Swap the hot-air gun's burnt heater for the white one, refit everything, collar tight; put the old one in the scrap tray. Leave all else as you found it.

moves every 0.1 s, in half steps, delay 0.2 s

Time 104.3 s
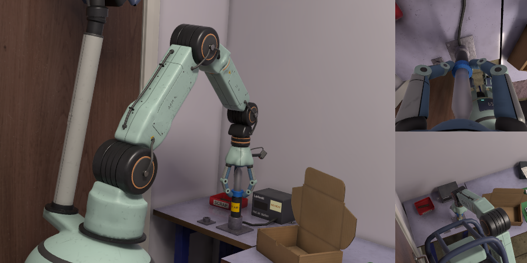C509 R537619712500600500491500400032t500477646i523512646m480512646e499504654

R500502500500514500500t500496500i503501500m497502500
R500502500t500493499i505503499m493503499
Rt500493500i505503500
Ri502502500
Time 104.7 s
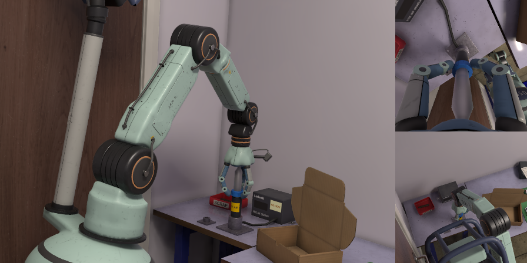C509 R537619713500600500461500408038t500475646i526514647m478514647e499504654

Rt500498501m498501500
R500502500500484500500
R500502500500458500500
R500502500500430500500
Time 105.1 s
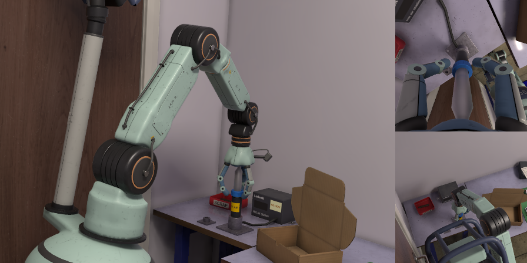C509 R537619713500600500460500408050t500468646i529517646m472517646e499504654

R500502500500408500500
R500502500500398500500
R499502498500394500500
R497502500500394500500
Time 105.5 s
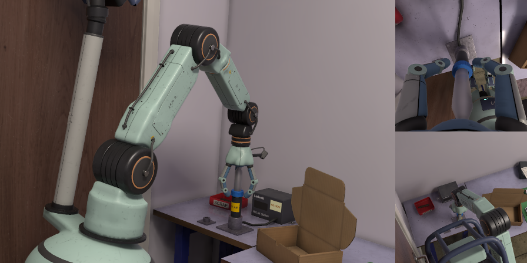C509 R537619713500600500506500400050t500468647i529517646m472517646e499504654

R497502500500394500500
R500502500500394500500
R500502500500394500500
R499502498500396500500
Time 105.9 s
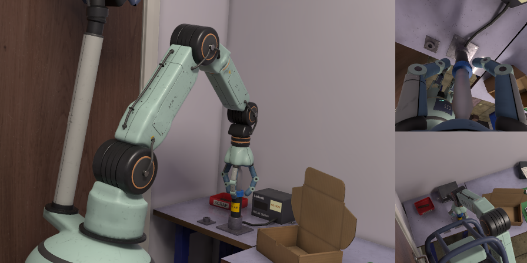C509 R537619712500600500575500434050t500468647i529517646m472517646e499504654

R499502498500396500500
R502502499499396498500
R502502499499398498500
R500502500500412500500t500505500i496498500m504498500
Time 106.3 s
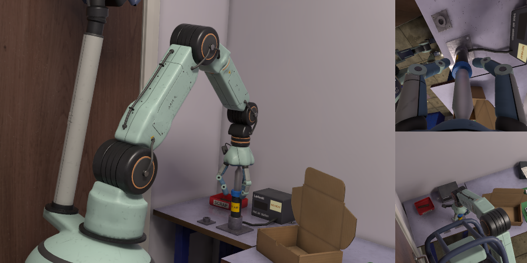C509 R537619712500600500600500507050t500468647i529517646m472517646e499504654

R500502500498438501500
R500502500498466501500t500505500i496498500m504498500
R500502500500486500500t500505500i496498500m504497500
Rt500505500i496498500
